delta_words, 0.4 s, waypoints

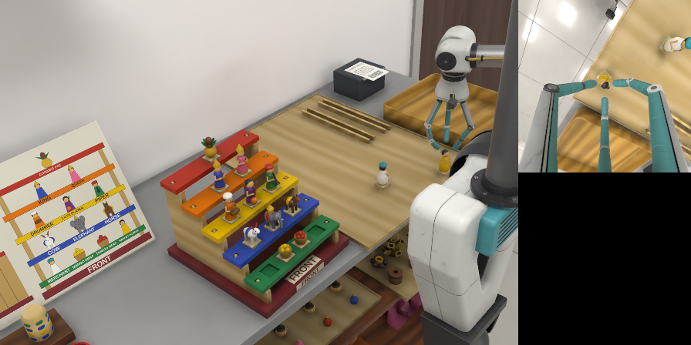R 430 923 1382, 0 100 0, -72 0 70, 37, tips 0 -25 200, 22 13 200, -21 12 200. Base. Camera 1028, -5 57 82, 100 9 0

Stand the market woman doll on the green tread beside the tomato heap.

R down 29 near 1 open 1t500500500i500500500m500500500 B500500500
